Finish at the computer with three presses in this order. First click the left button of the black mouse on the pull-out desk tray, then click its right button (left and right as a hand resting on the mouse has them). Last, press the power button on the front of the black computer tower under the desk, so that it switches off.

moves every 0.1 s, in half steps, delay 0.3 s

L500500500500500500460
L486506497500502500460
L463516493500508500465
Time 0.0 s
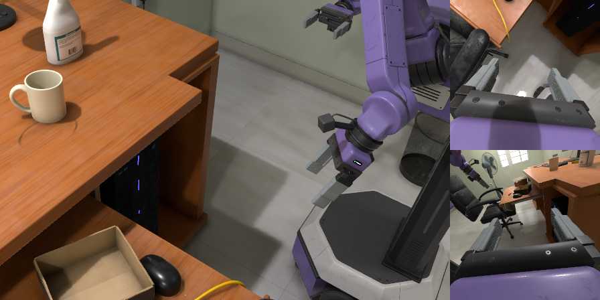C541 R590673592440507420420504560094e684616657 L562675424457590495504508600094e581571491

L427530488497514501500
L397546480496520503500
L374558477496524503500
L364566474495526504500
L360570472495526504500
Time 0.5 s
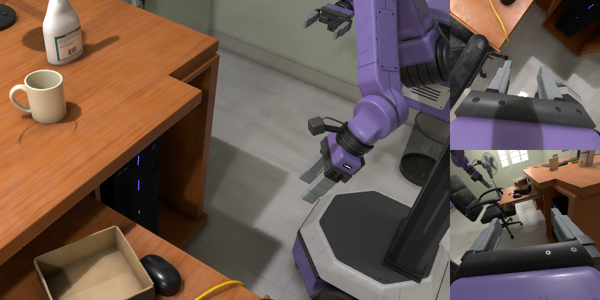C541 R590673593440507420420504560094e684616657 L554678422456590496509508599050e577573487

L360572472495526504500
L360574472494526506500
L360576472494526506500
L362578473494526506500
L363578476494526506500
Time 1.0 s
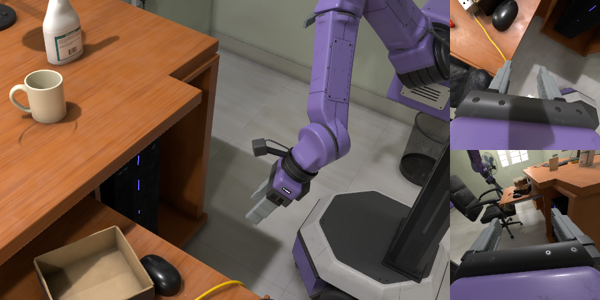C541 R590673593440507420420504560094e684616657 L528692417455589502526511596050e565584475

L364578478494526506500
L363578485495526509500
L372574488496522507500
L388564492
L413550496498508504500
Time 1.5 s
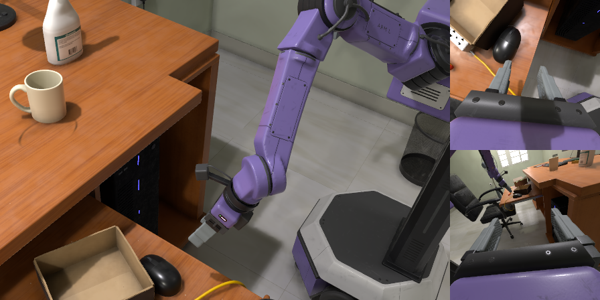C541 R590673593440507420420504560094e684616657 L502707412453588508542515589050e556603464

L436534500
L461522501
L477510501
hold
hold
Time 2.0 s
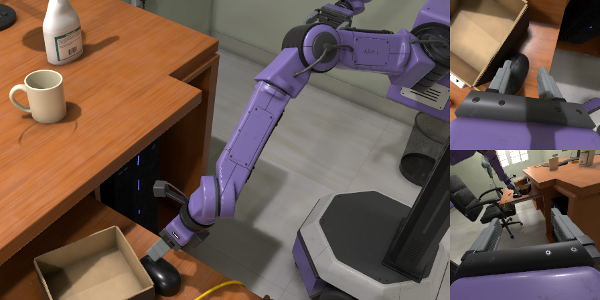C541 R590673592440507420420504560094e684616657 L485717411452587510548516586050e553619459

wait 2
L501512498
L499524497499498502500
L500532496
L499532497
L501524498
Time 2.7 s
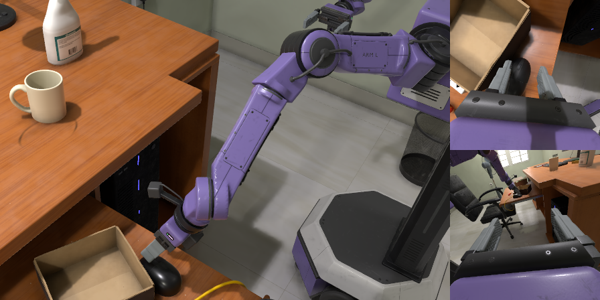C541 R590673593440507420420504560094e684616657 L484717411452587510548517586050e552620459

L501512498
L505502498
L504494500502500496500
L510484507508500493500
L515476515516500488500
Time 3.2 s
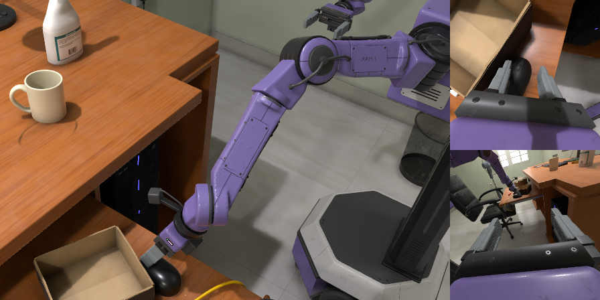C541 R590673593440507420420504560094e684616657 L483722411450586509547518586051e552623458

L521474525521500486500
L525482529524500486500
L522496523519500490500
L513510514
L506520506
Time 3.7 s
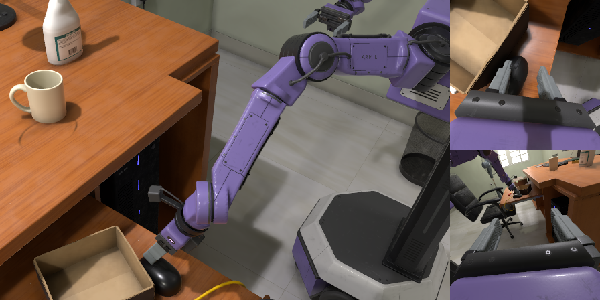C541 R590673592440507420420504560094e684616657 L485718413455588515548509587050e552621458

L501524503
L500520500
hold
L500502500
L500494500
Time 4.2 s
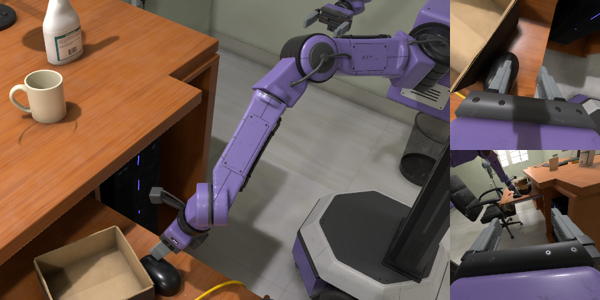C541 R590673593440507420420504560094e684616657 L488720416458588521548502588050e553623457

L500482500
L500472500
L500472500
L502482501
hold
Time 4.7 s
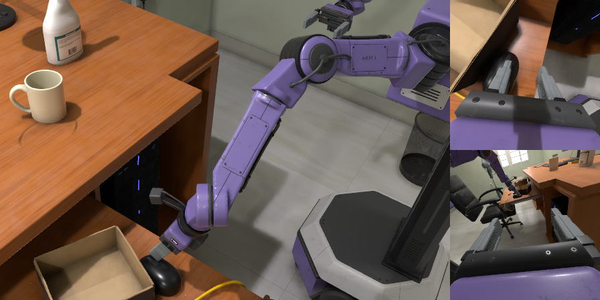C541 R589673592440507420420504560094e684616657 L488720416458588521548502588050e552622458

hold
hold
hold
L505494521502500501500
L512492545504500502500e502462517
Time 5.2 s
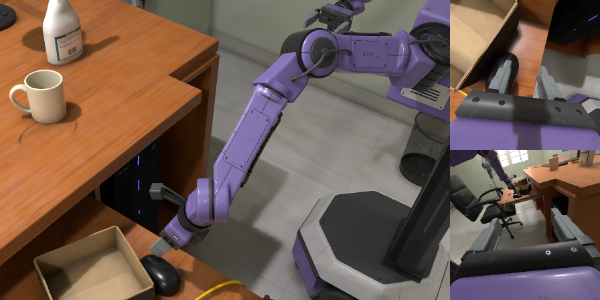C541 R590673592440507420420504560094e684616657 L488717416458588521548502588050e553620458

L516492584511498508500
L518496614518496512460
L512504636523496517460
L508514645527496517465
L501526646529496518500
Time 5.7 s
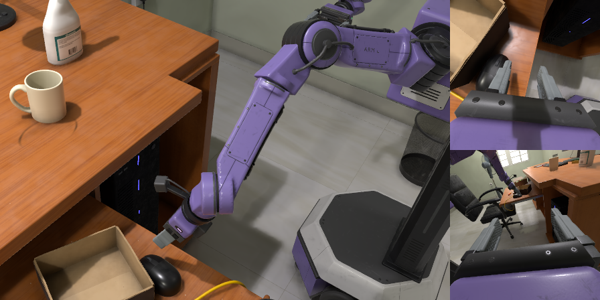C541 R590673592440507420420504560094e684616657 L489716423456587523548500588049e553616460

L497532644529496518500
L494540642529496518500
L492542641529496518500
L487546641529496518500
L485548637530496516500
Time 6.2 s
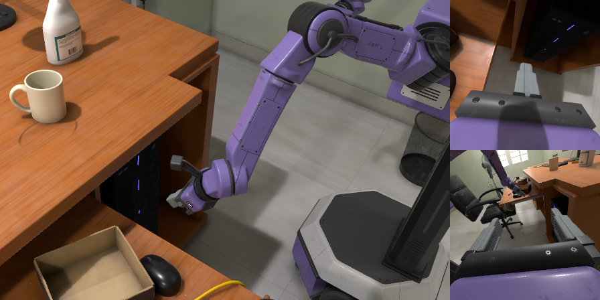C541 R590673592440507420420504560094e684616657 L490720453444574537545490589000e554609462

L483552636530498516500
L480554633530498516500
L479554632530498516500e482592520
L477556631528498515500e483596532
L475558630521498511500
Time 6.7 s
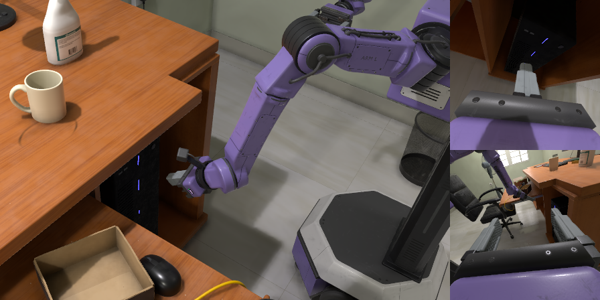C541 R590673593440507420420504560094e684616657 L487729477437561548545479587000e552616461

L473560629
L470562627
L469562624
L470554614502500501500
L473544597
